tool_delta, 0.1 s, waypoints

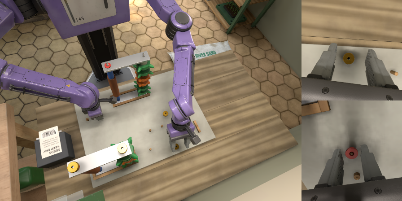R -200 750 254, 0 100 0, 36 0 -93, 33. L 162 696 103, 13 87 -48, -97 0 -26, 51. Base. Camera 786, 5 91 40, 100 -6 0

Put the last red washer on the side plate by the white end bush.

R499500504500500500500 L500500500500500500500 B501500500
